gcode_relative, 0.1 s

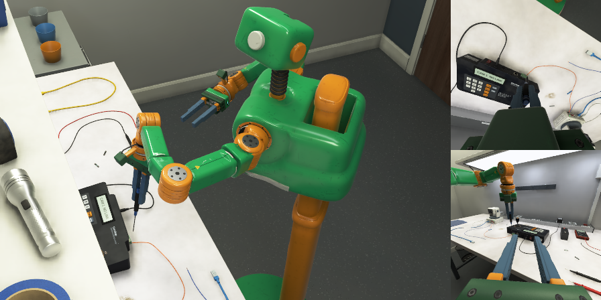R 316 -39 187, 32 94 -10, 94 -33 -9, 35. L 329 280 160, 5 24 -97, -96 27 1, 12. Camera -226 1249 1353, 23 -70 -68, -94 -35 4

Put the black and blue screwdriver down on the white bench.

T2 G91 G1 X-2.1 Y-8.7 Z0.9 A0.5 B3.5 C-8.8 S0.0
